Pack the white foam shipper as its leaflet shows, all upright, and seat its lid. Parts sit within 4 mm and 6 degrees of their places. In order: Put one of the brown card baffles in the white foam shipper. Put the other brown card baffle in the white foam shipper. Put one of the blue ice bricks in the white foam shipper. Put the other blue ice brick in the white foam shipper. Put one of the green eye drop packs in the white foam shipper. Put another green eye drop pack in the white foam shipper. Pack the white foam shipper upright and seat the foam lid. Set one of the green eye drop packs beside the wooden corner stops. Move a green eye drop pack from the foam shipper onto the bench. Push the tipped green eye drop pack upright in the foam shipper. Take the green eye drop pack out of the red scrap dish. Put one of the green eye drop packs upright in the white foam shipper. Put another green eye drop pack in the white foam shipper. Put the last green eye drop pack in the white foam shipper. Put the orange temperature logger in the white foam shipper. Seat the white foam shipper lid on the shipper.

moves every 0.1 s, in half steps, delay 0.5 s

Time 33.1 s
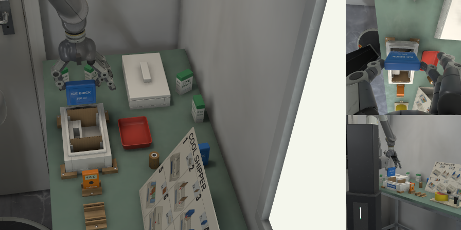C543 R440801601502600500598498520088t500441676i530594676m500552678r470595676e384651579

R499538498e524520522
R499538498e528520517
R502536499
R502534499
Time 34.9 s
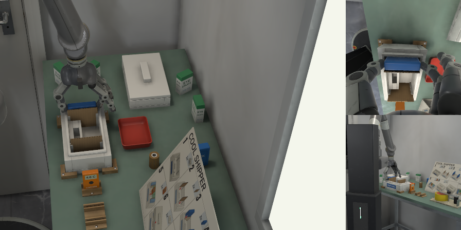C543 R440824601503600500598497520090t500440676i530594676m500553678r470594676e401663592

R533462485500522500500t500495499i500520489m500508500r500519489
R547480481500542500500t500497499i500517490r500519488
R553492479500552500500t500500499i500514490r500515489
R555498478498554501500i500511492r500510492
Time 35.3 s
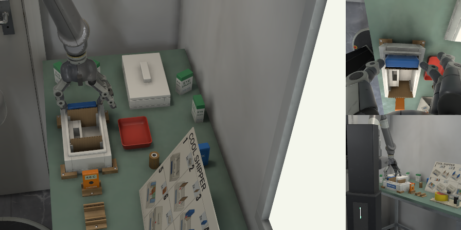C543 R440819601503600500598497520096t500437677i530594676m500556678r470596676e398661591

R554500477500554500500i500508494r500507495
R554500477499554498500t500500499i500505496r500504497
R555500478499554498500i500503498
R553500479500554500500t500499500
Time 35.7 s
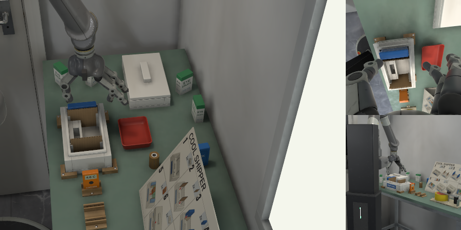C543 R448812598503600500600497498107t500433676i530613665m500564678r470615664e395659588

R552500478500554500500
R554500477500552500500e521532529
R554500477499552498500e523534528
R553500479499554498500e525532524
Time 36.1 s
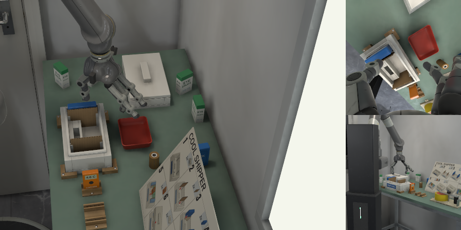C543 R460812592502600498590497457107t500434676i530623658m500564678r470625657e399663593

R552500478502554499500e528534520
R554500477502554499500e528536517
R554500477499554498500
R555500478499554498500
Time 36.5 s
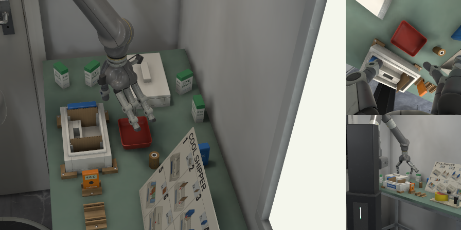C543 R472812587501600498565498424108t500433676i530625657m500564678r470625657e404669599

R552500478500552500500
R554500477502552499500
R554500477501554497500
R554500477499554498500
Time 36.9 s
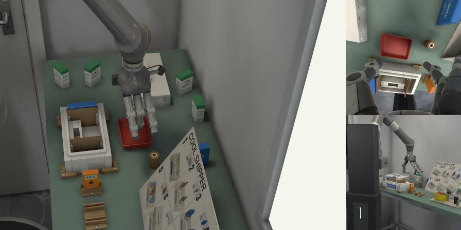C543 R484812582500600498528498404108t500433676i530625657m500564678r470625657e410677603

R554500477500554500500
R554500477502552499500
R554500477501552497500
R553500479499554498500
